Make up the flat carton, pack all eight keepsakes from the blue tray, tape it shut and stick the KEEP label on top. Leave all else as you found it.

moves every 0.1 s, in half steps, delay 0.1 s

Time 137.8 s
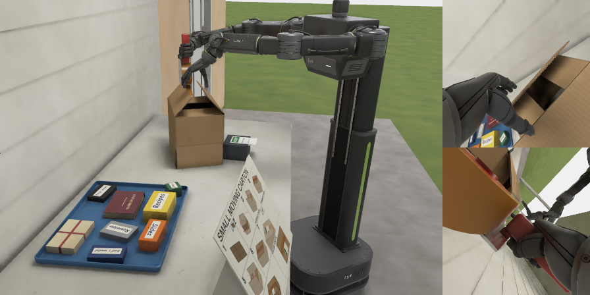C523 R450585714422505437563515424000t530553586i516527565m505525564r493522563l481525564e541562768 L476606648499600500600501505078t512506604i517416605m504415605r489415602l477418589e564558607

R512518469l500510473 L506566501
R512520469502502499500l500510474 L507572503
R512520469t497514489l500509473 L507574503500500500500
R512518469l500510474 L508568501t501499501
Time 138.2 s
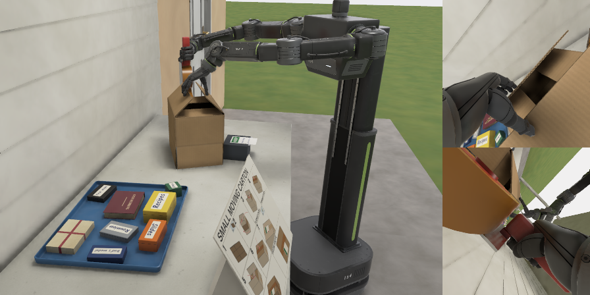C523 R451589710422505438562515423000t530553586i516527565m505525564r493522563l481525564e541563768 L476616648500600500600500505079t512507604i517415605m504415605r489415602l477418589e564565609

R512512472m499514483l500509473 L506558501
R510508473l500510474 L506548498
R508502474l500509473 L503542498t501498501
R508500474t498514488l500510474 L506532498i501500500
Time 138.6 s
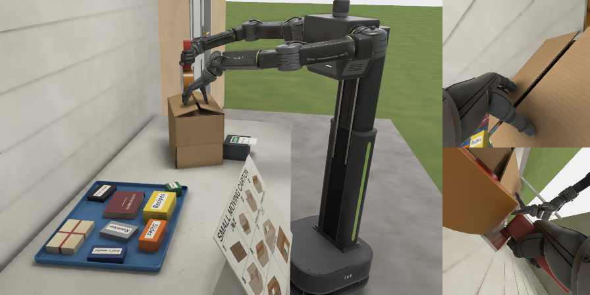C523 R452591705422505438562515423000t530554586i516527565m504525564r493522563l481525564e541564767 L476625649500600500600500505077t512505605i517416605m504416605r489415602l477417589e565569611

R508498474l500509473 L504522499
R508496474l500510474 Lt502501500
R509496471l500509473
R509496471m500514483l500509474 Lt503502499m499498500
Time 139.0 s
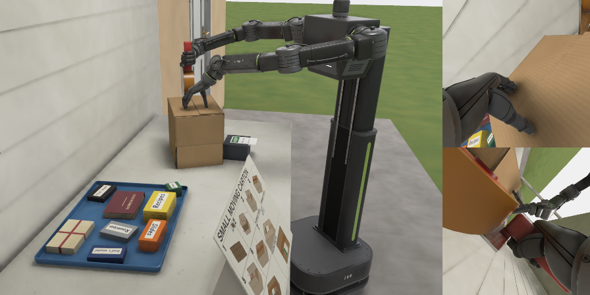C523 R453592702422505438562516423000t530554585i516527565m504525564r493522563l481525564e541564767 L476627649499600500600501504075t511504605i518416605m504417605r489415602l477417588e565570612

R508496470t498513490i501510480l500509473 Li499500500
R507496475496502498500r499512476l500509474 Lt504502499m500497500
Rl500509473 Lt504502500m500497501
Rl500509474 Lt505501500m500496501
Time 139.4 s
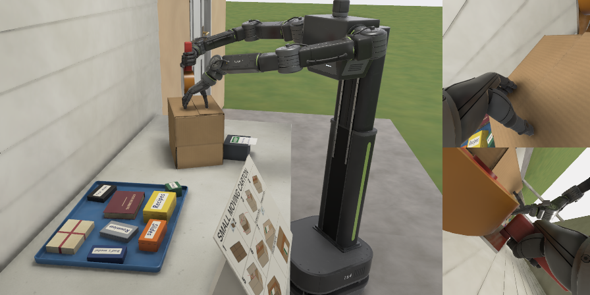C523 R454592699422507438562519424000t530553586i516527565m505525564r493522563l481525564e541563767 L476627649499600500600501504077t511506604i517415605m503417605r489415602l477417588e565570612

Rl500509473
Rl500509474 Lt505500500
Rl500509473 Lt506500501m501496501
R503490490t498513491l500509474 Lm501495501
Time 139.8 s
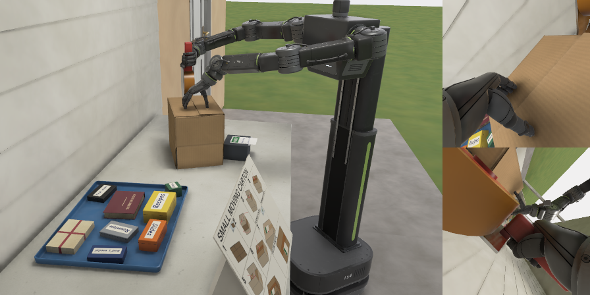C523 R454592698422507438562519424000t530553586i516527565m505525564r493522563l481525564e541563767 L476627649499600500600501504078t511507604i517416605m503417605r489415602l477416588e565570612

R503480490l500509473
R503468490l500509474 L506508498
R505460489l500509473 Lt505500500m501495500
R505456489l500509474 Lm501495500
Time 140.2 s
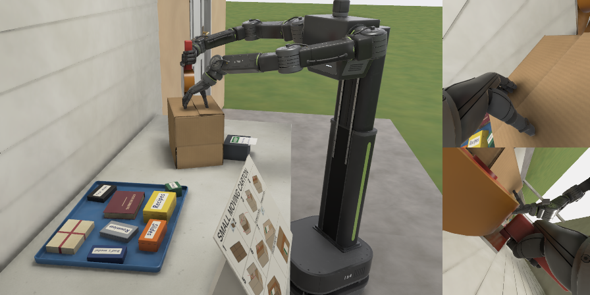C523 R454589698422507438562519424000t530553586i516527565m505525564r493522563l481525564e541562767 L476627649499600500600501505077t512506605i517416605m503416606r489415602l477416588e565570612

R505454489l500509473 Lm501495499
R504454492i502510481l500509474
R503454493l500509473 Lm500495499
R503454493l500509474
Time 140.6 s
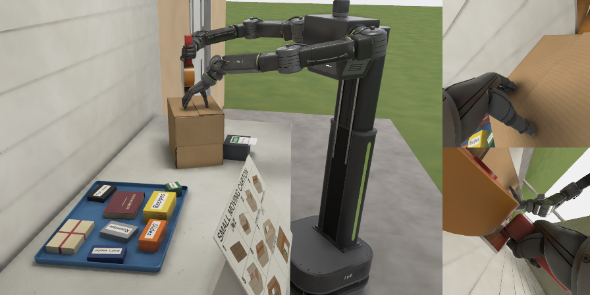C523 R454582698422507438562520424000t530553586i516527565m505525564r493522563l481525564e542561768 L476627648499600500600501504078t513506604i517416605m504415605r489415602l477416588e565570612

R504454495l500509473
R504460492t497513491l500509474
R505468486l500509473 Lm500497501
R505482479493502497500i501510481l500509474
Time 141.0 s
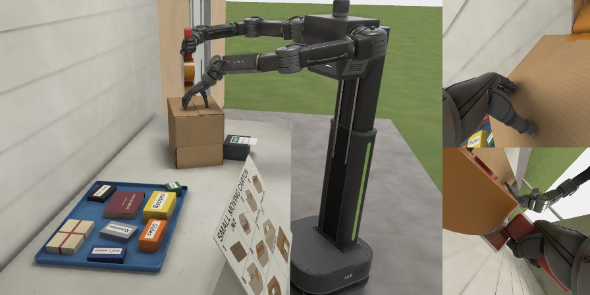C523 R454576697422507438562518424000t530553587i516527565m505525564r493522563l481525564e542559769 L476627648500600500600500504078t513506604i517415605m504414605r489415602l477416588e565570612

R507490473l500509473
R509496469497500500500l500509474 Lm500499501
R509500469500500500500l500509473
R508500470506500501500t498513490l500510474 Lt502500500m500500501
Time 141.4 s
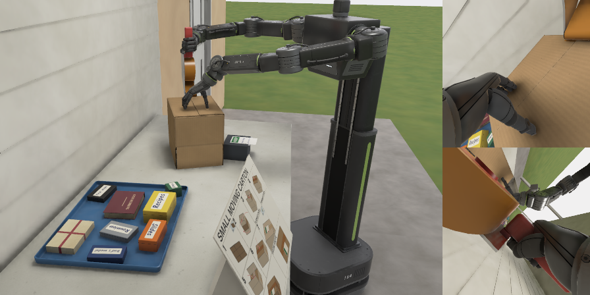C523 R455575693422506438562517423000t530553587i516527565m505525564r493522563l481525564e542560768 L476627648499600500600501504079t514506604i517416605m504413605r489415602l477416588e565570612

R508500467508500501500l500509473 Lm499501501
R510500463508500501500l500510474
R510500463510500503500l500510473e490492493
R510500466m500514483l500510474e493492493 Lt502500500m500502500
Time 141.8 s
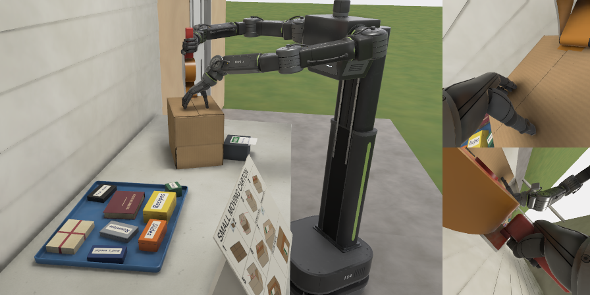C523 R456575687422508438562521424000t530553586i516527565m505525564r493522563l481525564e541559767 L476627648499600500600501504079t514506604i517416605m503413605r489415602l477416588e565570612

Rl500509473 Lt501500500m500503500
R503500488l500510474
Rl500509473 Lm500504501
R502500499501500502500l500510474
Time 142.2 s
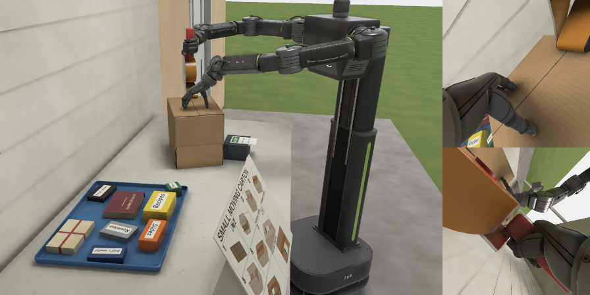C523 R457575685422509438562522425000t530553586i516527565m505525564r493522563l481525564e540558766 L476627649499600500600501505079t514507604i517416605m503413605r489415602l477416588e565570612

R502500499l500509473 Lt501499501
Rl500510474 Lt500499501m500505502
Rl500509473 L504504499t500497501i500501500r500501500l500501501
R503500493502502503500l500510474 L508490497t499492501i500506500m500509501r500507500l500506503
R504500485504502502500l500509473 L514472495t499489500i500512500m500512500r500512500l500510504
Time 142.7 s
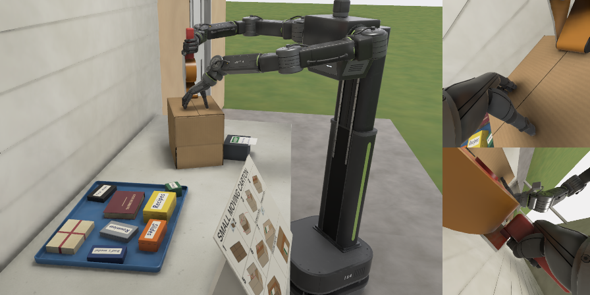C523 R457575685422509439562523425000t530553586i516527565m505525564r493522563l481525564e540558766 L476627649499600500600501505076t513505605i517418606m503414605r490417602l477418589e565570612

R506500478507500503500l500510474 L523454494500500507500r500512500l500510503e505492449
R510500473508500504500t498512490l500509473 L534444495500502524500t500493499i501510500m500511500r500512500l500511501e513498419
R512500472508500504500l500510474 L545456497500506547500t500492499i500511500m500512500r500512500l500512500e526528400
R511502470508500504500l500509473 L554472500502508568500t500489500i500511500m500512500r500512500l500511500e540558398
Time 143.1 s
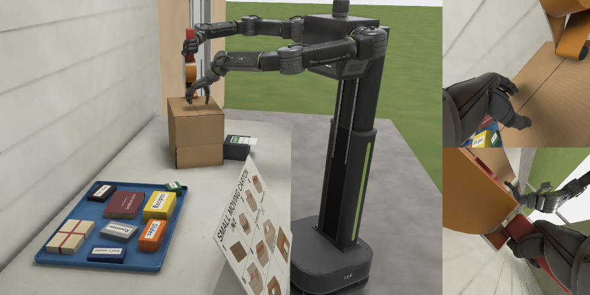C523 R458575681421511439561526425000t530554586i516527565m505525564r493522563l481525564e539557766 L480620648488599499599512504049t513493605i518431606m503430606r490432602l477433592e567570600

R509502471508500504500l500510474 L560488504503510579500t500489500i500512500m500512500r500512500l500509500
R509502471508500504500l500509473 L560496508503510586500t500489500i500506500m500505500r500505500l500504500
R509502471507500503500l500510474 L560500511503512586500t500491500i500506500m500505500r500504500l500503500
R508504474507500503500l500509473 L558502512503512586500t500496500m500504500e561598468
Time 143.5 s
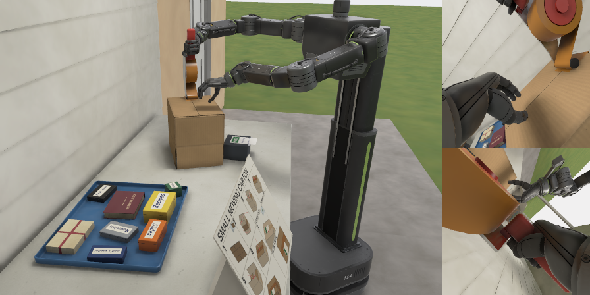C523 R459575676421513440561530427000t530554586i516527565m505525564r493522563l481525564e538556764 L487618648445583501583555499026t512480605i517442606m503441606r490442602l477441592e576584586

R508504474507500503500l500510474 L551508510503510576500m500501500e554586486
R509504471507500503500l500509473 L543518508503508562500t501485495i500509497m500506498e544572500
R509504471507500503500l500510474 L529528506502506543500t500498500i500500499m500501500e531554509
R509504471505500504500l500509473 L517536503500504524500i500498500e519538513
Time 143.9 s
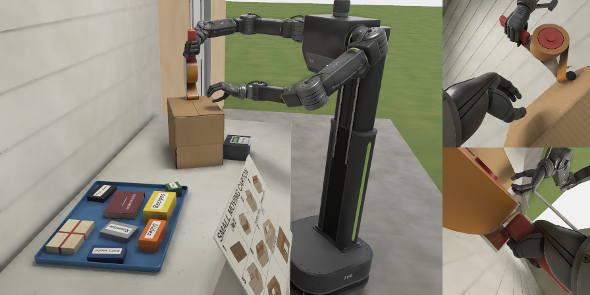C523 R460576672421515440561534428000t530554586i516527565m505525564r493522563l481525564e536555762 L494619650418557505557582497010t513471603i517449604m503446605r490444602l477442592e583596585

R507504473505500504500t498512492l499510474 L508538501e511526515
R509504471505500504500l500509473 L504538499e505518514
R508504470505500504500l500510474 L503528500
R509504471507500503500l500510473 L503516500t500501500
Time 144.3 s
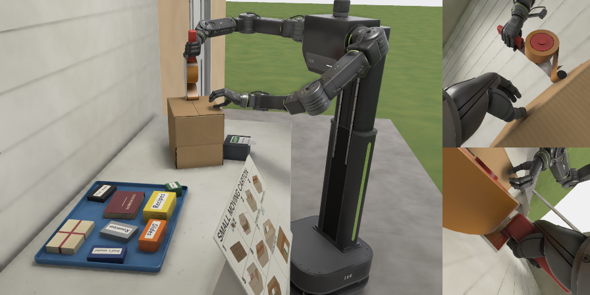C523 R461576668421516441561537430000t530553586i516527565m505525564r493522563l481525564e534554760 L494625650415553506553585496017t512474604i517444605m503444605r490444602l477442592e585600587

R509504471505500504500l500510474
R509504471505502504500t497512491l500509473 Lt501506501
R508504467507502503500l500510474 Lt501508501
R511506460508500501500l500509473 Lt501510502
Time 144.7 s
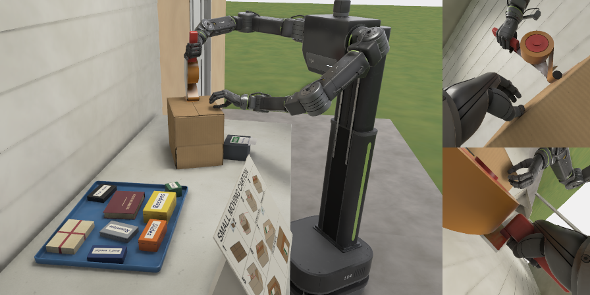C523 R462576663421518442560541431000t530553586i516527565m505525564r493522563l481525564e532552758 L495625650416553506553585496014t512471603i517444605m503444605r490444602l477442592e585600587

R512508452510500503500l500510474 Lt501511502
R514510451511500505500t498512491l500509473 Lt501512502
R514510448511500505500l500510474 Lt501513502
R514510448511500505500l500509473 Lt501514502
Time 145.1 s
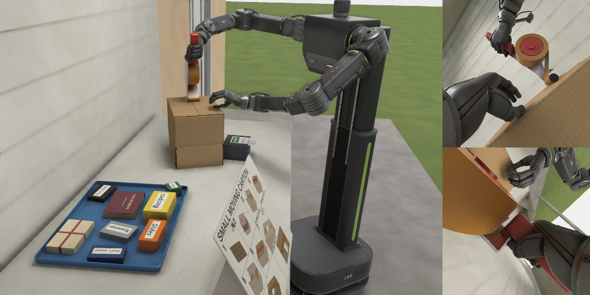C523 R464577656421521443559547435000t530553586i516527565m505525564r493522563l481525564e529548753 L495625650416553506553585496015t512472603i517444605m503444605r490444602l477442592e585600587

R513510449510500503500l500509474 Lt502514502
R513512449510502503500l500509473e482468458 Lt502515502
R513512449510502503500l500510474e484466457 Lt502516503
R514512448510500503500l500509473e484462450 Lt502517503
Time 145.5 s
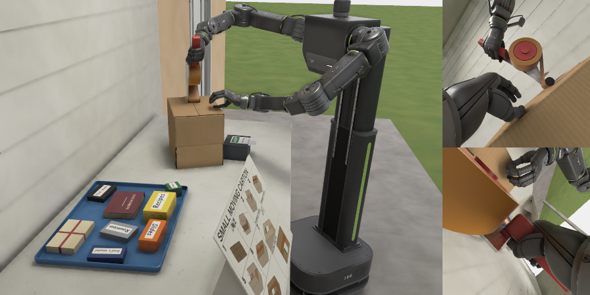C523 R465579648420524445558553439000t530553586i516527565m505525564r493522563l481525564e526542746 L495625650415553506553585496016t512473603i517444605m503444605r490444602l477442592e585600587

R514512448510500503500l500509474e485464449 Lt502518502
R513512449508500504500l500509473 Lt502518502
R513514449508502504500l500510474 Lt502519502
R513514446510502503500l500509473 Lt502520502
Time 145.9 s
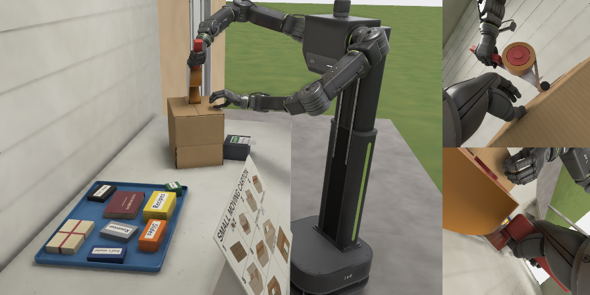C523 R467580639420527447557559444000t530553586i516527565m505525564r493522563l481525564e524535737 L495625650415553506553585496016t513473604i517444605m503444605r490444602l477442592e585600587

R513516446510500503500l500510474
R513516443510500503500l500509473e489486441 Lt502521502
R512518445508500504500l500509474e487500445 L500508500t502522502
R513518443508502504500m499514484l500509473e489504447
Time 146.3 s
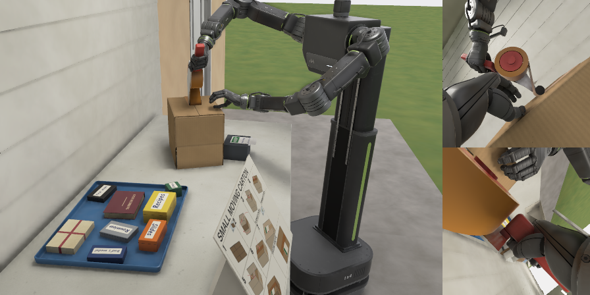C523 R469583631419530449556565449000t530553586i516527565m505525564r493522563l481525564e523531727 L495625650415553506553585496017t513474604i517444605m503444605r490444602l477442592e585600587

R513518446507502503500l500509474 Lt502523502
R512518445507500503500l500509473
R512518445507500503500l500509474 Lt501524501
R511518443507500503500m500514484l500509473
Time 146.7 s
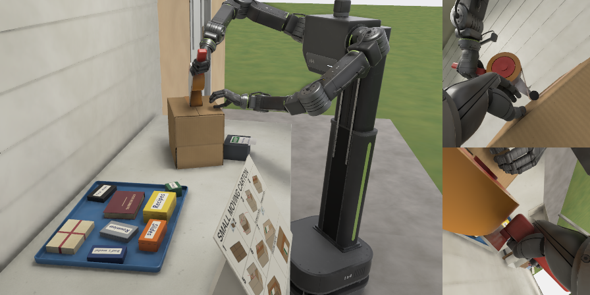C523 R472585622419532451555570455000t530553586i516527565m504525564r493522563l481525564e522530717 L495625650415553506553585496017t513474604i517444605m503444605r490444602l477442592e585600587

R512518445507500503500l500509474 Lt501525501
R512518445507502503500l500509473 Lt501525501
R512518445507502503500t498511491r500512476l500510474
R512518445505500504500l500509473 Lt501526501
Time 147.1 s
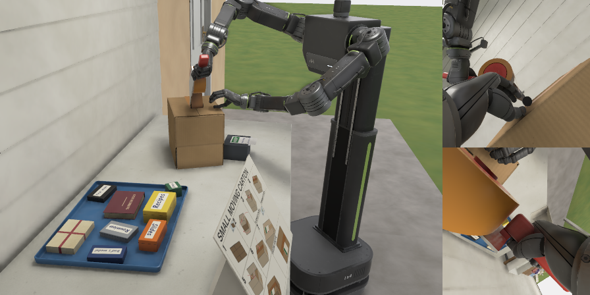C523 R474588613418535454554575461000t530553586i516527565m504525564r493522563l481525564e522530705 L495625650415553506553585496018t513475604i517444605m503444605r490444602l477442592e585600587

R512518445504500502500l500510474
R512518445504500502500l500509473 Lt501527500
R512520445506500501500m500514483
R512520445507500503500t498511493 Lt500527500
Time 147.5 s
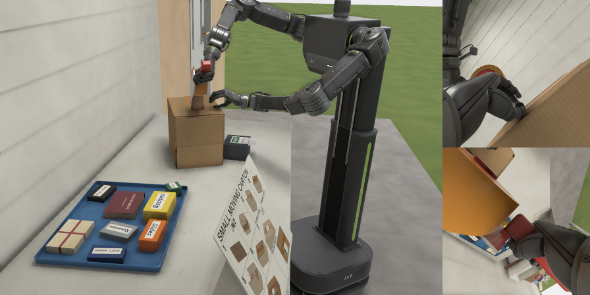C523 R476591604418537457552578466000t530553586i516527565m504525564r493522563l481525564e523531695 L495624650415553506553585496018t513475604i517444605m503444605r490444602l477442592e585600587

R512520445504500502500e506530444 Lt500527500
R513520446504500502500e504540448
R511520447504500502500r499512476l500510474e505546452 Lt500527500
R510520453504502502500l500509473e506546454
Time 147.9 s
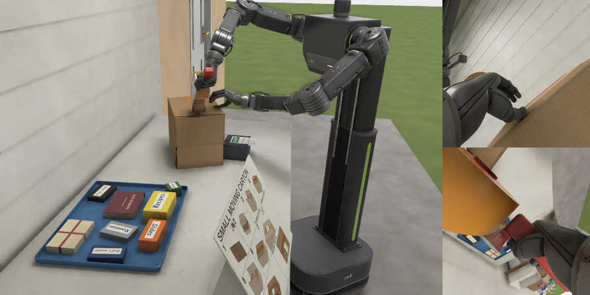C523 R478594595417538459551581472000t530553586i516527565m504525564r493522563l481525564e525536685 L495624650415553506553585496019t513476604i517444605m503444605r490444602l477442592e585600587

R506516464l500510474e507532465 Lt500526500
R504510478l500509473
R500504490494500499500 Lt499525501
Ri501511482 Lt499524501
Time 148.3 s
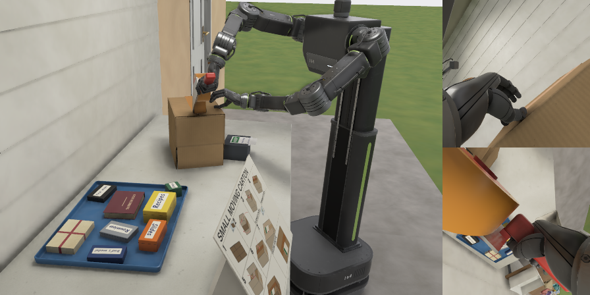C523 R479595591416539461550583475000t530553586i516527565m504525564r493522563l481525564e526540679 L495624650416553506553585496020t514477604i517444605m503444605r490444602l477442592e585600587

hold
R499502498492500499500m501514483 Lt499524500
R499504496l500510474
R502506486494500499500t498511493l500509473 L498510501t499524500
R506508474l500510474 L498508501
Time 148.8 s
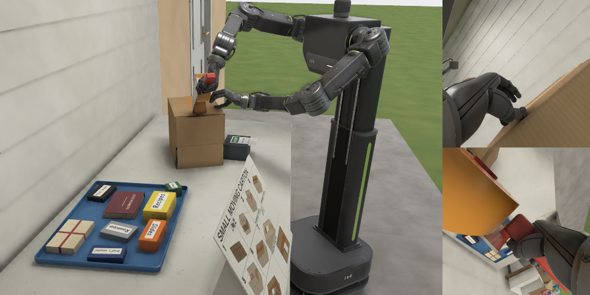C523 R479595591416539461550583475000t530553586i516527565m505525564r493522563l481525564e526540678 L495624650415553506553585496019t513476604i517444605m503444605r490444602l477442592e585600587

R507510465497500500500l500509473 Lt499523501
R507510463m500514483
R507504463496500501500i502510482
R507498465 L500510500t499521501
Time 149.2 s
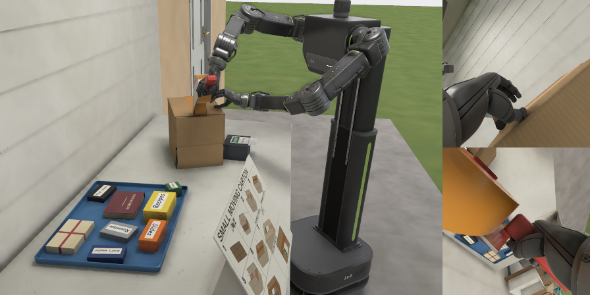C523 R480596586416539462550584477000t530553587i516527565m505525564r493522563l481525564e529543672 L495624650415553506553585496020t513477604i517444605m503444605r490444602l477442592e585600587

R508492470m499514483e508522477 Lt498521501
R504494475l500510474e506524484
R503502480l500510473e505526486 Lt498520501
R505514489t498511492e503528488
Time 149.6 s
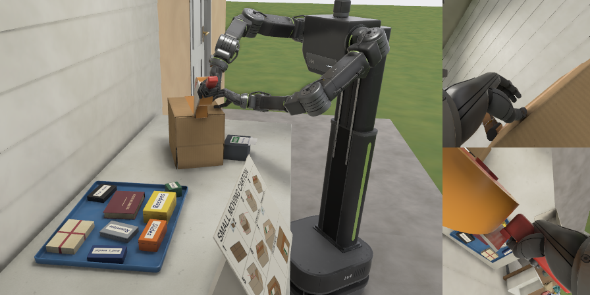C523 R481596580416539461550583475000t530553587i516527565m505525564r493522563l481525564e531546669 L494624650415553506553585496020t514477604i517444605m503444605r490444602l477442592e585600587

R504520499l500510474e498530497 Lt497520501
R501524509e494526505
R498520521l500510473e488514514 Lt497520501
R495518528l500510474
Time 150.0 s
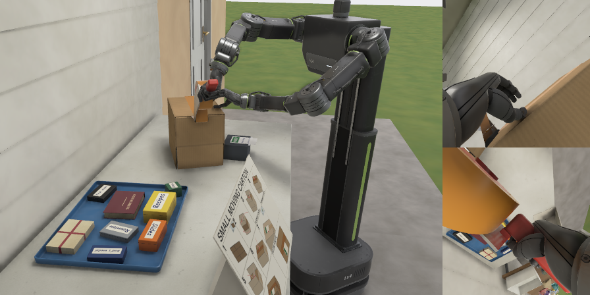C523 R481599580416538460550583474000t530553587i516527565m505525564r493522563l481525564e530550670 L494624650415553506553585496020t513477604i517444605m503444605r490444602l477442592e585600587

R497516530504500499500l500510473
R497518527l500510474 Lt497519501
R496524522i501510481
R497530520506500501500t498511492
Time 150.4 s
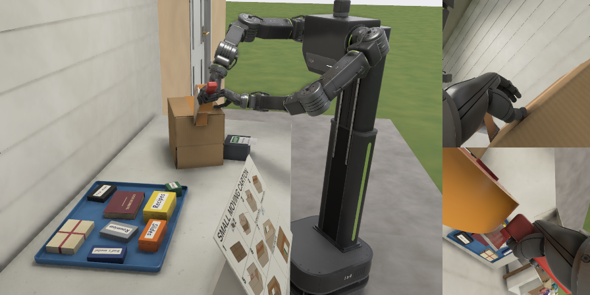C523 R480603583416538460550582473000t530553587i516527565m505525564r493522563l482524563e527550674 L495624650415553507553585496020t514477604i517444605m503444605r490444602l477442592e585600587

R497528520504500499500 Lt495519501
R498520524499498498500l499510474 Lt494519501
R495500534490498497500
R491478546479498495500 Lt493519501
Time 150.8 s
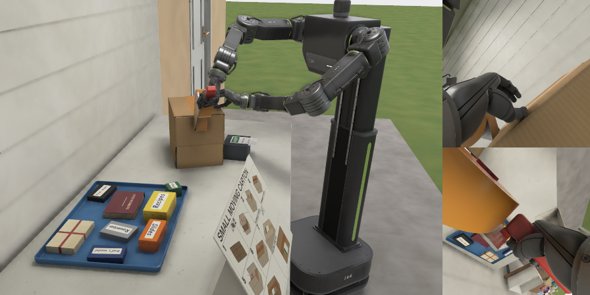C523 R480607585416537460551580469000t530553587i516527565m505525564r493522563l481524563e525551677 L495624650415553507553585497019t515477604i517444605m503444605r490444602l477442592e585600587

R489464553474498494500l500510474
R490458554471498494500t498511491 Lt492519501
R492460550473496493500
R494466544478496494500
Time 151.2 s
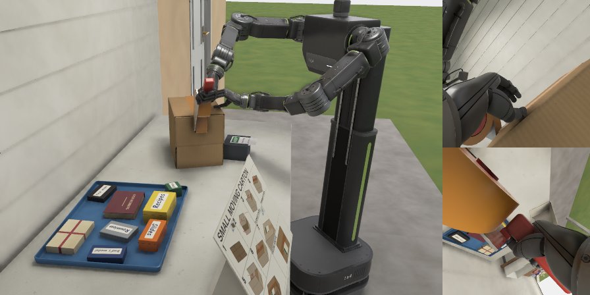C523 R478602591417533454553572456000t530553587i516527565m505525564r493522563l481524563e521550688 L495624651415553507553585496019t513476604i517444605m503444605r490444602l477442592e585600587

R497478530488496497500
hold
hold
Ri501510480
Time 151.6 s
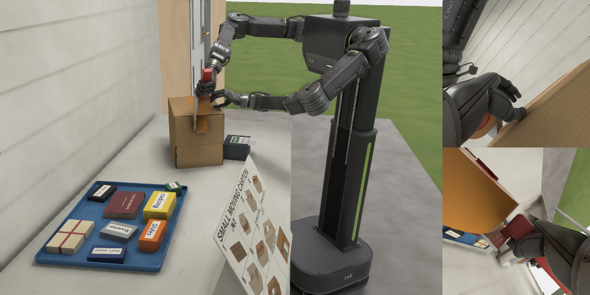C523 R477598596419528449556564447000t530554586i516527565m505525564r493522563l481524563e518550698 L494624651415553507553585496019t513476604i517444605m503444605r490444602l477442592e585600587

hold
hold
R504498492l500510473
R504496475508500501500l500510474e509492461
R507480465
